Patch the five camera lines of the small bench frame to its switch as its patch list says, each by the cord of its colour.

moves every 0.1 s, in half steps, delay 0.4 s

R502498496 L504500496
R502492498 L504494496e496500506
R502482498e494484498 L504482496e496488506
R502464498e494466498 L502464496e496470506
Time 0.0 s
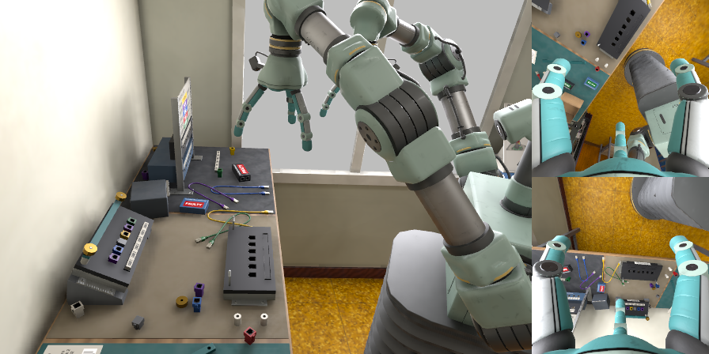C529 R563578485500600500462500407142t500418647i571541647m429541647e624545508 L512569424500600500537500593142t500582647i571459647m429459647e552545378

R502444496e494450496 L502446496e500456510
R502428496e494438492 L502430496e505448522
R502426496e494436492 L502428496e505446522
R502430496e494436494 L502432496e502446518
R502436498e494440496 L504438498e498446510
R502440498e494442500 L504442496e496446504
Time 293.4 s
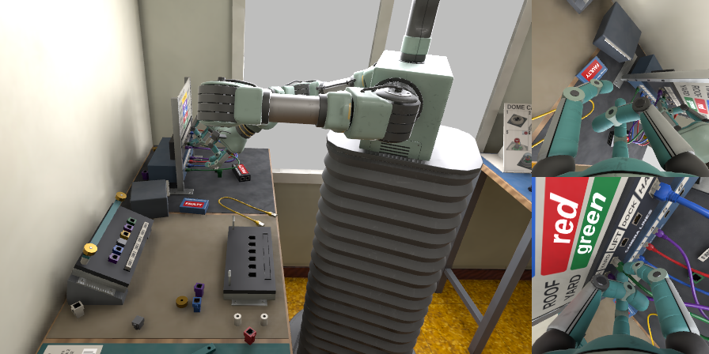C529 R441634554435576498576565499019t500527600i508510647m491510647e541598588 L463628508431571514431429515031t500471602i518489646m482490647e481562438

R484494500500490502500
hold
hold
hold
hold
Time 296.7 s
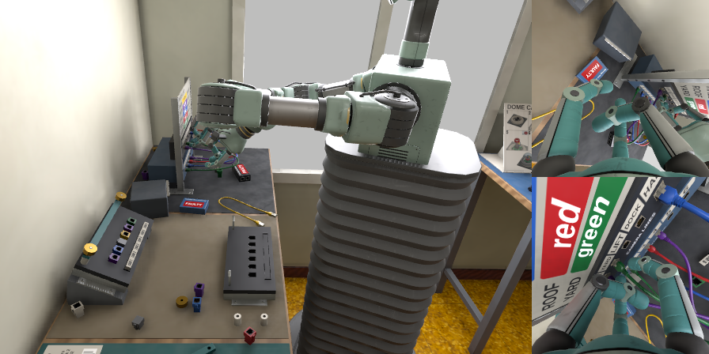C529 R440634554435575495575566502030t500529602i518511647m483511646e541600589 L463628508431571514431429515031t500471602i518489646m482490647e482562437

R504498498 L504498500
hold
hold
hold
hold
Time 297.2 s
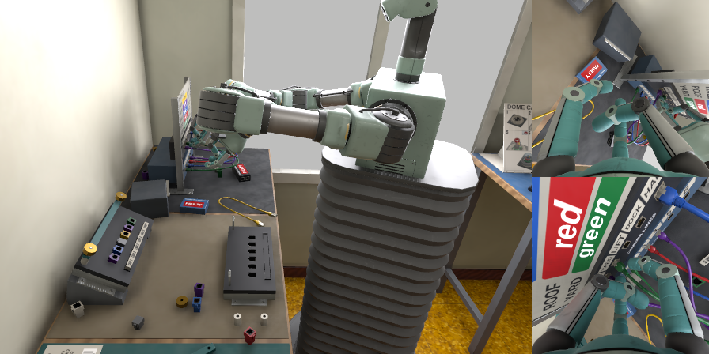C529 R440634555435575495575566502031t500529602i518511647m482511646e539605591 L463628508431571514431429515031t500471602i518489646m482490647e482564436

R502498500
hold
hold
R514484500t500492509i510505499m490506499 L502494494502492494500
R528470499t500466526i510505486m490506486 L502492488506486486500
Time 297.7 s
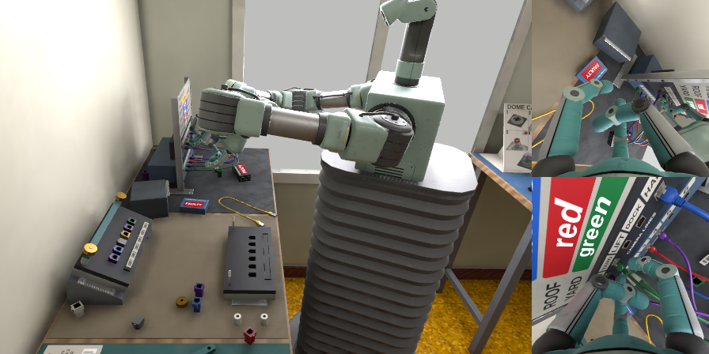C529 R440634554435575495575566502031t500529602i518511647m482510646e539605591 L463628508431571514431429515031t500472602i518489646m482490647e482565436

R544450501t500452528 L500488480509476478500
R558436499t500461519i503502489m497502489 L501486474511470472500
R570428490502496496500i496498497m505497497 L501484472513466468500
R579426476502490492500t500490502i495497499m505497499 L501482470515464466500
R585436450504480484500m504497500 L499482470517464466500
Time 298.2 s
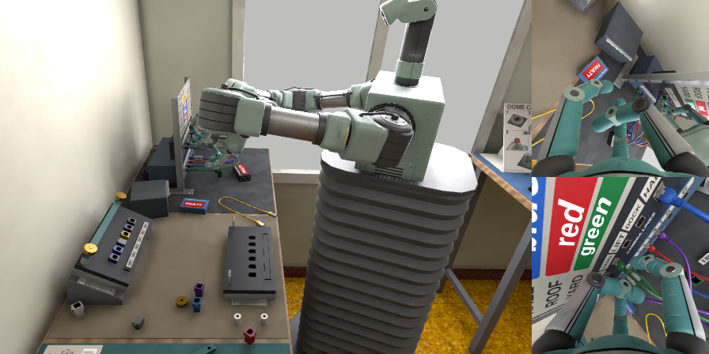C529 R441633554435576495575566502031t500518613i523513643m477513643e539605592 L463628507432572513429431512031t500471602i518489646m482490647e482564436

R586450426505472476500t500498500i495497500m504497500 L499484470517464468500
R586466406505466470500t500502500 L499484468519462470500
R584476398507464468500t500505499i498499499m502499499 L499484468521462469500
R584486396509462468500t500507497i496498496m504498496 L499484468523462469500
R584494396511462468500t500500499i498499499m502499499 L499486468523464471500
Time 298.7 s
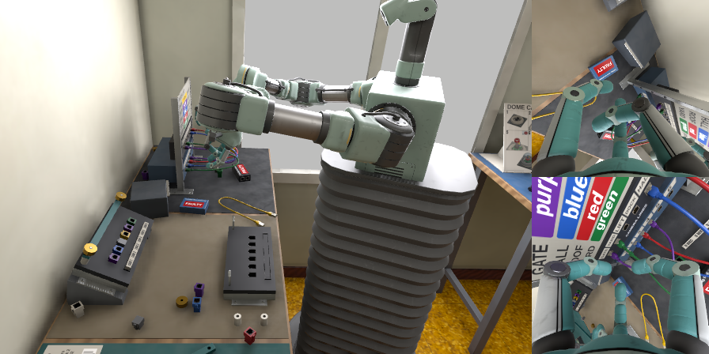C529 R454621552437577493577563506033t500477633i522513633m478513633e542597598 L463626502446584507416447490031t500471602i518489646m482490647e484560430

R584504394513462468500t500501499i494497498m505497498 L501486468525464473500
R584516394513462468500t500498501i500500501m500500501 L501486468525464475500
R584528394515462470500t500498502i502501502m498501502 L501486468527464475500
R584540394515462472500 L501486468529464477500
R584550398517462474500t500499501e458504421 L499484468530464479500
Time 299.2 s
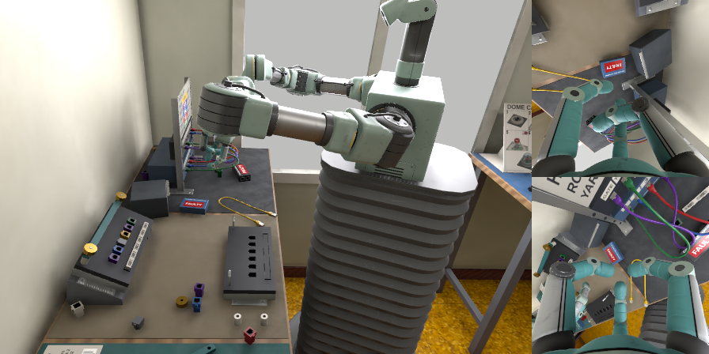C529 R470617533456588485584547528022t500482631i517510630m483510630e537586595 L463624496462592508413468463031t500472602i518489646m482490647e485559421

R582560398517464474500 L501486466532464479500
R580566402519464476500 L501486468532464481500
R578572404519466476500 L503486468534464483500
R574578410520468480500 L503486468534464485500
R568584418518470482500 L503486468534464487500
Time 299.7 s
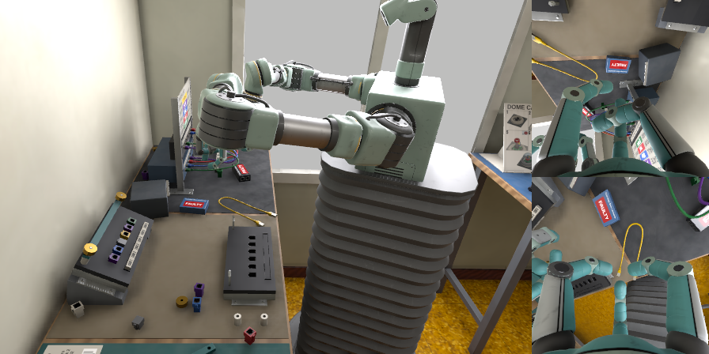C529 R486623513478597486581526552025t500479633i518510632m482510632e529580582 L463622490474595518422491439031t500471602i518489646m482490647e488561410

R553590437514476486500 L503486468534464487500
R537594457510484492500 L503486468536464489500
R520594480 L503486470536464491500
R510592492e512586484 L503486470536464493500
R506578500 L503488474530468495500
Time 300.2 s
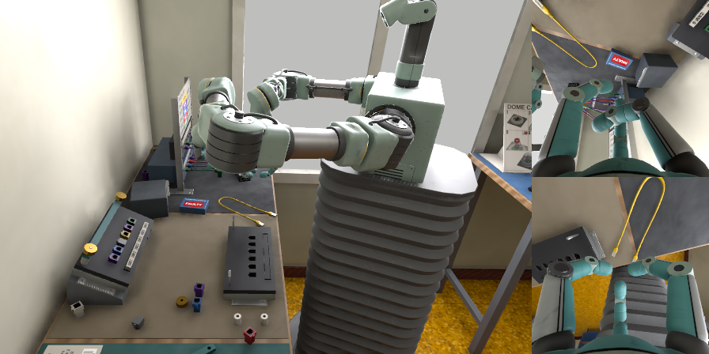C529 R501637495495600496570506572025t500479633i518510633m482510632e522584564 L463620484479592533439514422031t500471602i518489646m482490647e493565396

R504562500500500500500 L504490480524474495500
R502538502 L504494488516484498500
hold
hold
hold
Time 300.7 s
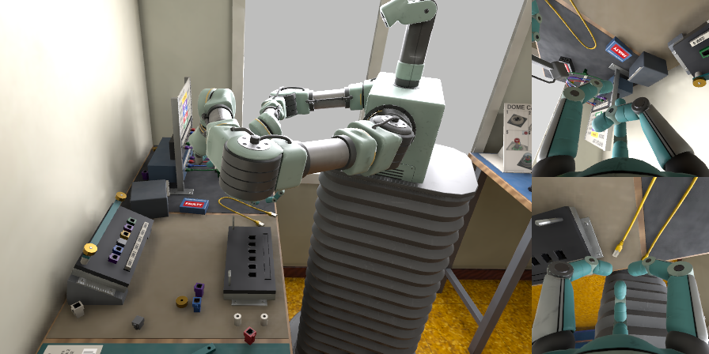C529 R505655489500600500565500576025t500479633i518510633m482510632e523598557 L463617478475584548460536416031t500471602i518489646m482490647e501570383

hold
L504496500
hold
hold
R504496502
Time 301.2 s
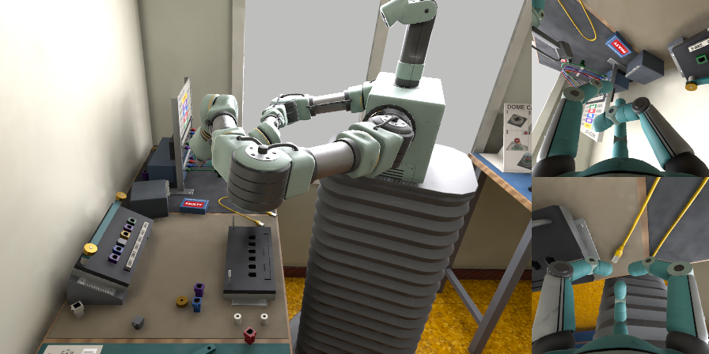C529 R505660489500600501565500576025t500479633i518510633m482510632e524602557 L463617476472581552466543416031t500472602i518489646m482490647e503572380

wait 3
R502514502
R502532500498498500500
R502552500
R504562500498496498500
R502560500
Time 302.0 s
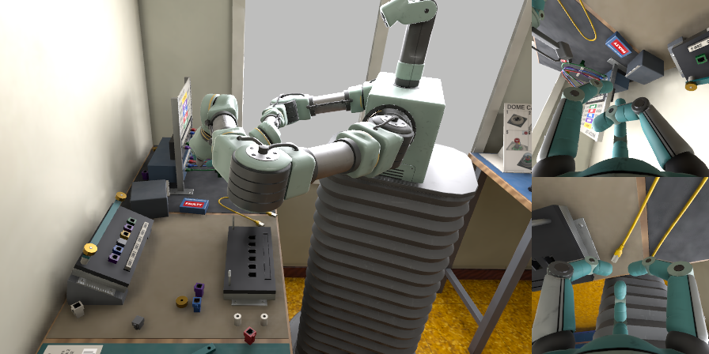C529 R505660489500600501565500576025t500479633i518510633m482510632e524602557 L463617476472581552466543416031t500472602i518489646m482490647e504572380

R502554500
R502544500
R504534500
R504522502
hold
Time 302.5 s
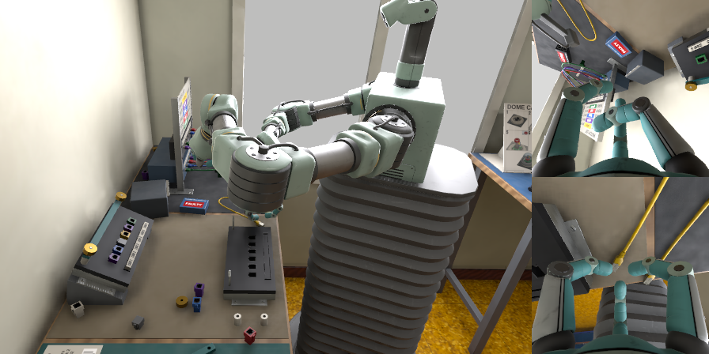C529 R505669489501600500563500577025t500479633i518510633m482510632e526610556 L463617476472581552466543416031t500471602i518489646m482490647e504572380

hold
hold
L502498502
hold
Rt500504501i497498501m503499501
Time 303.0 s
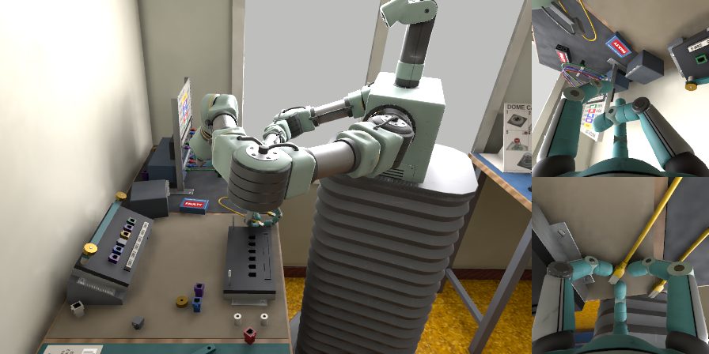C529 R505676489501600500563500578025t500479632i518510632m482510632e528615556 L463617476472581552466543416031t500471602i518489646m482490647e504572380

Rt500505501i496498501m504498501
hold
Rt500504500i496498500m504498500
Rt500499500i496497500m499500500
Rt500501499i497498498m503498498
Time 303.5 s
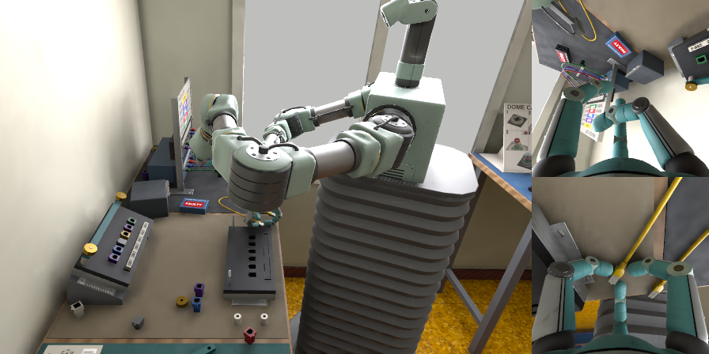C529 R505676489500600500563500578022t500481632i516510632m483510632e528615556 L463617476472581552466543416031t500471602i518489646m482490647e504572380

Rt500504497i494496496m507496496
Rt500507496i492495494m510494494
Rm508495495
Rt500507497i493494495
hold
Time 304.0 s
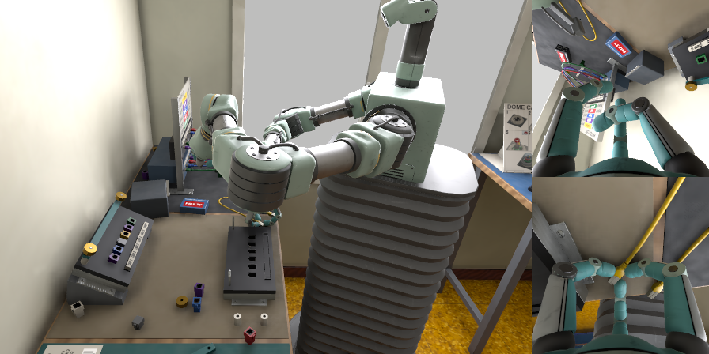C529 R505676489500600500563500578016t500483632i513508632m486508632e528615556 L463617476472581552466543416031t500472602i518489646m482490647e504572380

hold
R504490502
R504476502
R504454504
R502434506t500504498i496495497m503497498e484456506
R502414516e482442518
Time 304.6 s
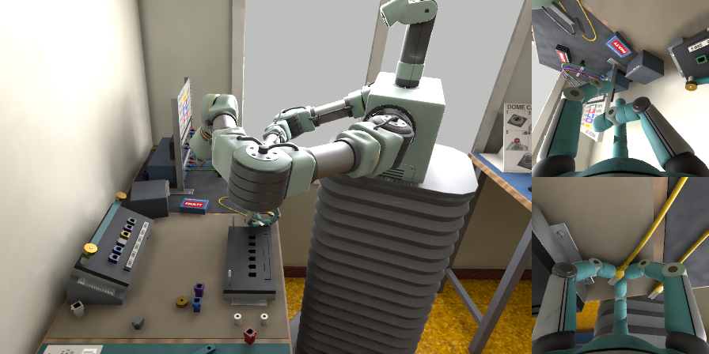C529 R505676489500600500563500578013t500484631i512508631m488507631e528615556 L463617476472581552466543416031t500471602i518489646m482490647e504572380

R503402526m503496498
R501392534
R501390536
R501388538
R503388536
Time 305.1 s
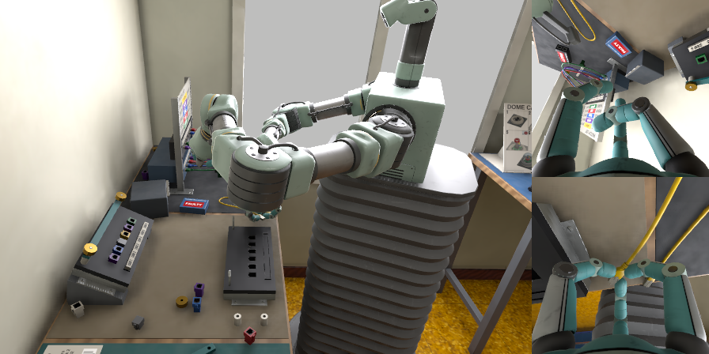C529 R505668490500600500563500578013t500484632i512507632m488507631e526609557 L463617476472581552466543416031t500471602i518489646m482490647e504572380

R509384526
R514382510
R525382475
R537388443
R546394415e488404424
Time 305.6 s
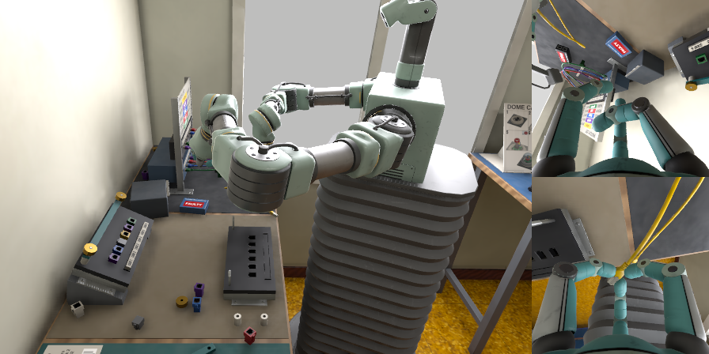C529 R505648496500600500563500578013t500484632i512507632m488507631e523592564 L463617476472581552466543416031t500471602i518489646m482490647e504572380

R552400401e492410410
R552402399500504500500t500505497i496494497m503497498e498412404
R546402405500510500500e506410410
R530410427498524500500e510420428
R511420456496536498500e515428458
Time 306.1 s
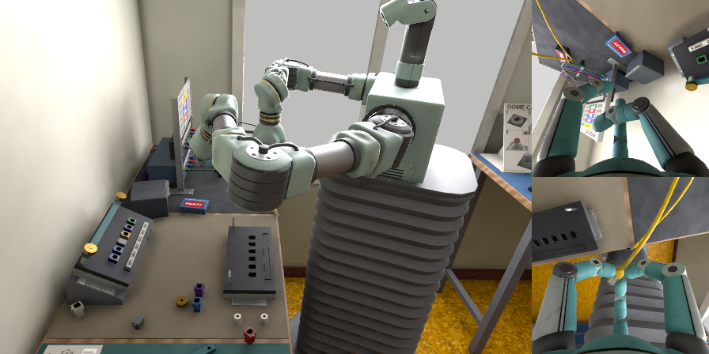C529 R509626492500600500563500578013t500484632i512507632m488507631e522571560 L463617476472581552466543416031t500472602i518489646m482490647e504572380

R492436488496546498500
R478450511496550498500
R471460523496552498500
R469464529496552498500
R467464529496552498500
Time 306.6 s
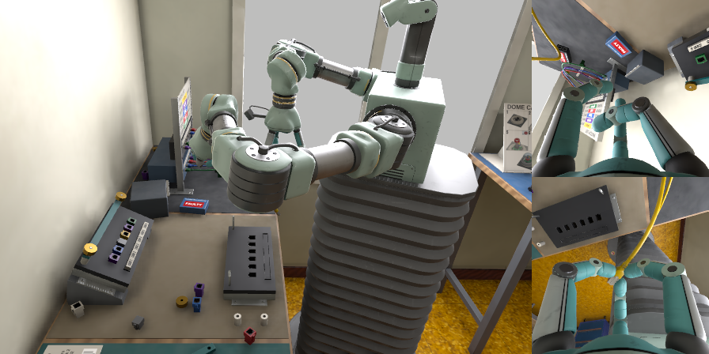C529 R516608475500600499570500571013t500484632i512507632m488507631e523554545 L463617476472581552466543416031t500471602i518489646m482490647e504572380

R469466531496552498500
R467466531496552500500i496494496m502497499
R469468531496554500500
R469468531496554500500
R467468531496554500500
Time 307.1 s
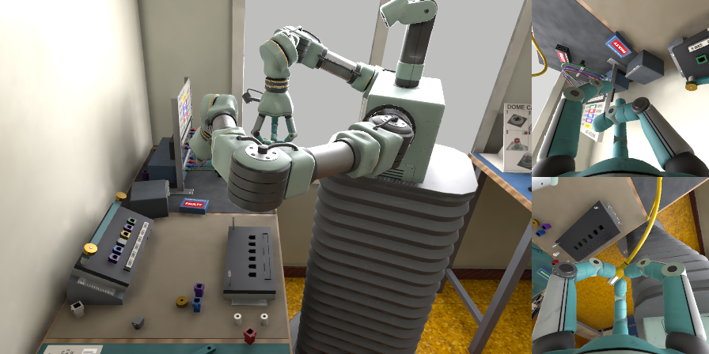C529 R511600477501600496590500544013t500484632i512507632m488507631e526546548 L463617476472581552466543416031t500471602i518489646m482490647e504572380

R469470531496552500500
R467470531496552500500
R469472531496552502500t500506496m501497498
R469472531496552502500
R469472531496552502500
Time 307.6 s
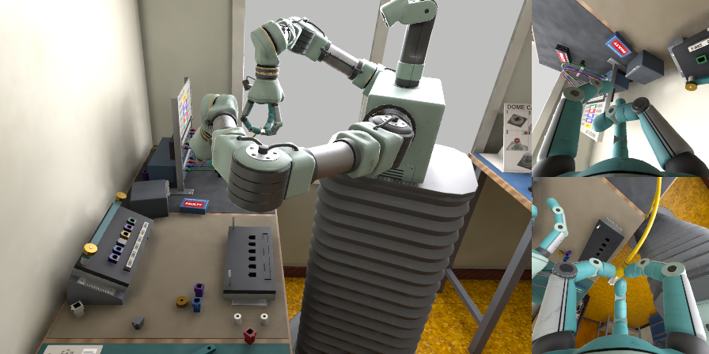C529 R504595483500600494600501510013t500484632i512507632m488507632e529540553 L463617476472581552466543416031t500472602i518489646m482490647e504572380

R469474531496552502500
R469474529496552502500
R469476531496552502500
R469476531496552502500
R469478531496554502500
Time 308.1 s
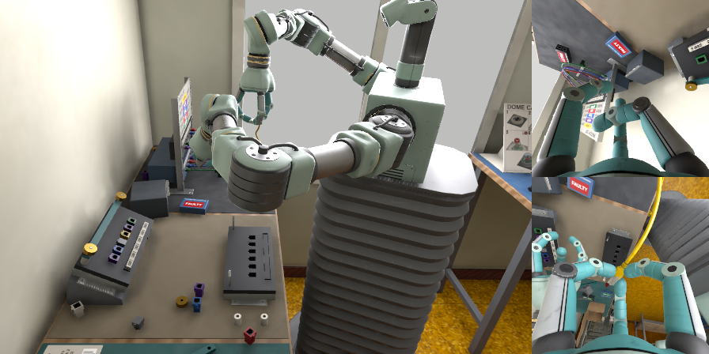C529 R497590489497600491597501475013t500484632i512507632m487507631e532535556 L463617476472581552466543416031t500471602i518489646m482490647e504572380

R469478531496554504500
R469480531496552504500
R469480529496552504500
R469480529498552504500e512480490
R469482529498552504500e510480486
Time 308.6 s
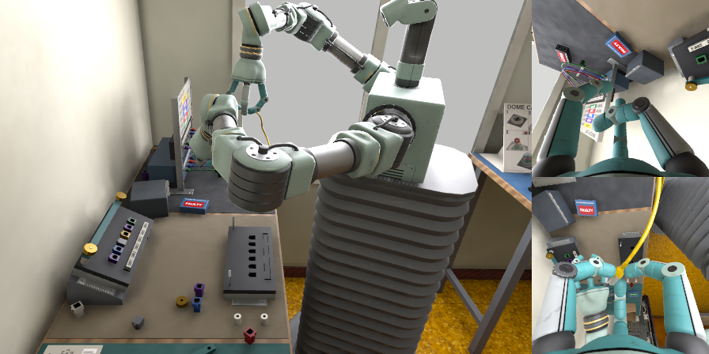C529 R490585494493599490582501443013t500484632i512507632m487507631e535530558 L463617476472581552466543416031t500471602i518489646m482490647e504572380

R469484529498552504500m501496500e508484486
R469484529498552504500e500498492
R471486529498550504500e494506492
R479488523498538504500
hold
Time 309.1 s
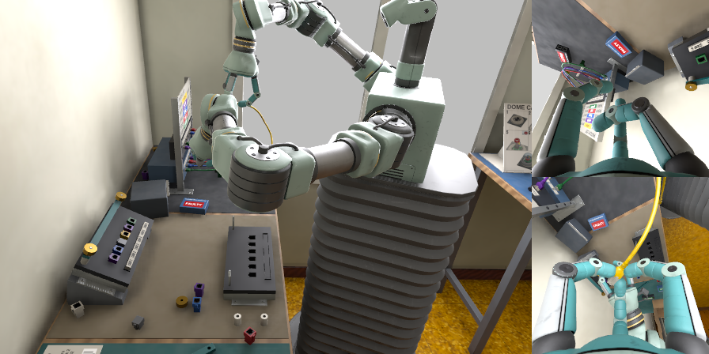C529 R483582499487599492558501418013t500484632i512507632m487507631e538526558 L463617476472581552466543416031t500471602i518489646m482490647e504572380

hold
hold
hold
hold
hold
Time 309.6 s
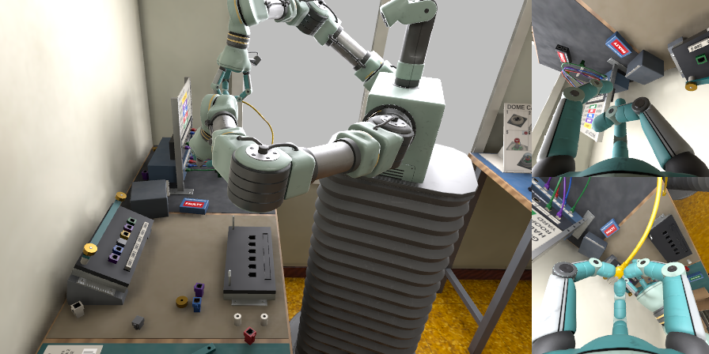C529 R477580504483598495532501405013t500484632i512507632m487507632e538525557 L463617476472581552466543416031t500472602i518489646m482490647e504572380

hold
hold
hold
R494494510500516500500
R482492518500532502500e492508488
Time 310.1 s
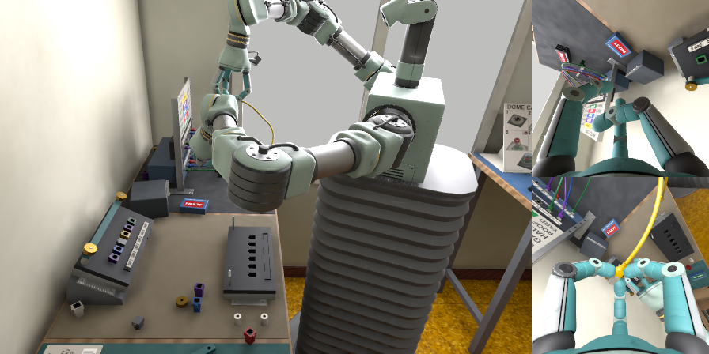C529 R477580504483598495531501405013t500484632i512507632m487507632e538525557 L463617476472581552466543416031t500471602i518489646m482490647e504572380

R473490525500546504500e490510486
R471490529500550504500
R469490529500552504500
R469490531500552504500e488514480
R469488529500552506500e483520478
